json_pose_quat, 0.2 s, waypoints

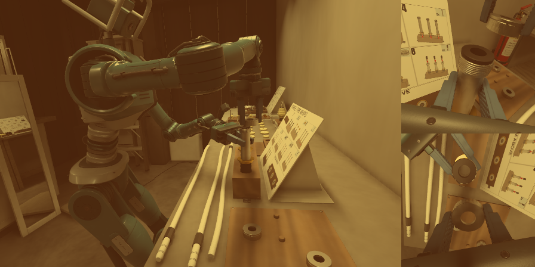R 456 -191 259, 0 0 -100, 99 14 0, 45. L 458 -136 174, 52 -82 -22, -85 -53 0, 31. Base. Camera 229 -871 388, 10 97 -23, 99 -12 -7
{"right": {"position": [0.456, -0.191, 0.259], "rotation": [0.001, 0.657, 0.754, 0.002], "gripper": 0.045}, "left": {"position": [0.458, -0.136, 0.174], "rotation": [0.300, 0.685, -0.378, 0.547], "gripper": 0.031}, "base": [0.000, 0.000, 0.000]}

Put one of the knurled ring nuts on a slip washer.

{"right": {"position": [0.466, -0.165, 0.264], "rotation": [0.001, 0.586, 0.811, 0.002], "gripper": 0.035}, "left": {"rotation": [0.300, 0.685, -0.378, 0.546], "gripper": 0.000}}
